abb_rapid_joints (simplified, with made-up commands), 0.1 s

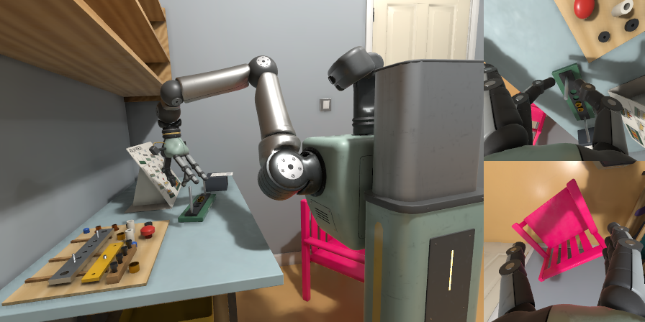R joints -18 141 18 96 -74 46 30, 485 -430 134, 0 0 -100, 0 100 0, 126, tips 0 -75 145, 23 74 147, 0 74 147, -23 74 147. L joints 148 -10 100 113 65 55 24, 332 495 157, -4 -4 -100, 72 69 -6, 29, tips 0 25 145, 23 -101 131, 0 -22 146, -23 -99 133. Torso joints 444. Base. Camera -491 492 338, 95 -26 -15, -27 -96 -6
T_ROB_R: MoveAbsJ [-17.7,140.9,17.7,96.4,-74.0,46.3,29.8], v10, fine, tool0;
T_ROB_R: g_MoveTo 126.1;
T_ROB_R: Set_thumb [0.0,-75.3,145.1];
T_ROB_R: Set_index [23.0,73.6,146.7];
T_ROB_R: Set_middle [0.0,73.6,146.7];
T_ROB_R: Set_ring [-23.0,73.6,146.7];
T_ROB_L: MoveAbsJ [148.0,-9.5,99.9,112.8,65.0,54.9,24.2], v10, fine, tool0;
T_ROB_L: g_MoveTo 29.2;
T_ROB_L: Set_thumb [0.0,24.5,144.7];
T_ROB_L: Set_index [23.0,-100.6,131.0];
T_ROB_L: Set_middle [0.0,-22.3,146.4];
T_ROB_L: Set_ring [-23.0,-98.8,132.5];
Set_torso [444.4];
Set_base [0.0,0.0,0.0];

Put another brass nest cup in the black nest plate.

T_ROB_R: MoveAbsJ [-17.8,140.9,17.7,96.4,-73.9,46.3,29.8], v10, fine, tool0;
T_ROB_L: MoveAbsJ [144.4,-7.8,91.3,116.9,64.3,53.1,4.8], v400, fine, tool0;
T_ROB_L: Set_thumb [0.0,24.8,145.3];
T_ROB_L: Set_index [23.0,-103.3,129.3];
T_ROB_L: Set_middle [0.0,-22.0,146.8];
T_ROB_L: Set_ring [-23.0,-101.6,129.5];
